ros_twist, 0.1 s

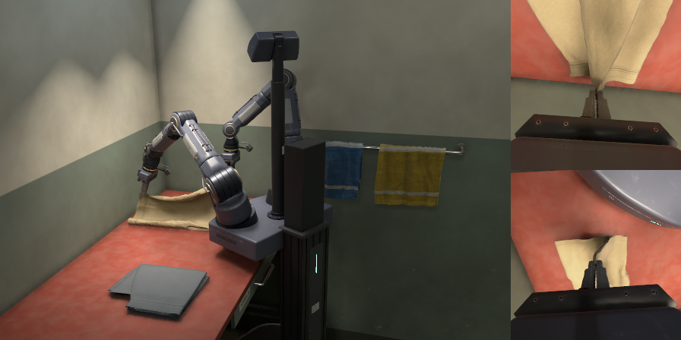R 316 -69 1027, -4 8 -100, -47 88 9, 3. L 660 175 937, 25 19 -95, -50 86 3, 3. Base. Camera -1246 1360 1768, 67 -68 -32, -72 -70 -2

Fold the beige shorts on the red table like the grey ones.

right_twist: {linear: {x: 0.048, y: -0.085, z: -0.088}, angular: {x: 0.26, y: 0.11, z: 0.01}}
right_gripper: {position: 0.001}
left_twist: {linear: {x: 0.024, y: -0.043, z: -0.045}, angular: {x: 0.06, y: 0.11, z: 0.00}}
left_gripper: {position: 0.001}
cmd_vel: {linear: {x: 0.000, y: 0.000}, angular: {z: 0.00}}
